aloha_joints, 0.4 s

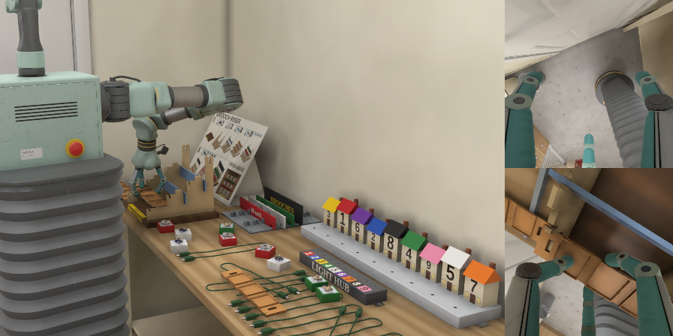R joints 89 92 -114 132 -139 76 35, 318 -435 71, 20 -3 -98, -97 16 -20, 56, tips 0 -34 146, 32 17 146, -33 18 146. L joints 111 7 -103 50 -108 118 -88, 614 70 339, 0 0 -100, 0 -100 0, 142, tips 0 82 147, 71 -41 147, -71 -41 147. Torso joints 445. Base. Camera -1587 496 666, 79 -57 -24, -58 -81 1
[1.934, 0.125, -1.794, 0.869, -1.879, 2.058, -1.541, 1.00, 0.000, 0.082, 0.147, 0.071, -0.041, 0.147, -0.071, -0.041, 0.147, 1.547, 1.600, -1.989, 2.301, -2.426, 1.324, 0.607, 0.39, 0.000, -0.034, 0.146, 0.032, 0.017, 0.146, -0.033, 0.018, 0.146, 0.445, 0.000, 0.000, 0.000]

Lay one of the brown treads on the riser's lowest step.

[1.934, 0.125, -1.794, 0.870, -1.879, 2.058, -1.541, 1.00, 0.000, 0.082, 0.147, 0.071, -0.041, 0.147, -0.071, -0.041, 0.147, 1.524, 1.585, -2.006, 2.290, -2.444, 1.288, 0.639, 0.29, 0.000, -0.034, 0.146, 0.030, 0.017, 0.146, -0.030, 0.018, 0.146, 0.445, 0.000, 0.000, 0.000]
